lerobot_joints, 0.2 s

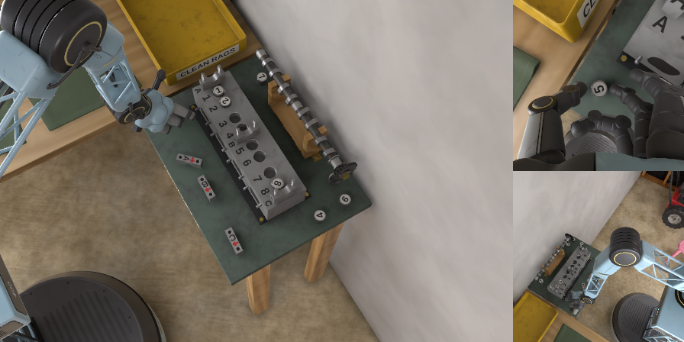R joints -15 57 12 117 15 -18 66, 638 294 852, 35 22 -91, 47 -88 -4, 40, tips 0 -32 176, 30 60 178, 0 31 179, -30 -25 119. Torso joints 671. Base. Camera 457 -496 2252, 20 34 -92, 85 -53 -1
{"j1.pos": -14.9, "j2.pos": 56.6, "j3.pos": 12.2, "j4.pos": 117.4, "j5.pos": 15.4, "j6.pos": -17.9, "j7.pos": 66.0, "grip.pos": 26, "thumb_x.pos": 0.0, "thumb_y.pos": -32.5, "thumb_z.pos": 176.0, "index_x.pos": 30.3, "index_y.pos": 60.4, "index_z.pos": 178.0, "middle_x.pos": 0.0, "middle_y.pos": 30.5, "middle_z.pos": 178.6, "ring_x.pos": -30.3, "ring_y.pos": -25.3, "ring_z.pos": 118.8, "t1.pos": 670.7, "forward.pos": 0.0, "left.pos": 0.0, "turn_left.pos": 0.0}

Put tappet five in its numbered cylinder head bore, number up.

{"j1.pos": -14.9, "j2.pos": 56.6, "j3.pos": 12.2, "j4.pos": 117.4, "j5.pos": 15.4, "j6.pos": -17.9, "j7.pos": 66.0, "grip.pos": 14, "thumb_x.pos": 0.0, "thumb_y.pos": -22.5, "thumb_z.pos": 176.0, "index_x.pos": 30.3, "index_y.pos": 61.0, "index_z.pos": 178.2, "middle_x.pos": 0.0, "middle_y.pos": 20.5, "middle_z.pos": 177.6, "ring_x.pos": -30.3, "ring_y.pos": -25.3, "ring_z.pos": 118.7, "t1.pos": 670.7, "forward.pos": 0.0, "left.pos": 0.0, "turn_left.pos": 0.0}
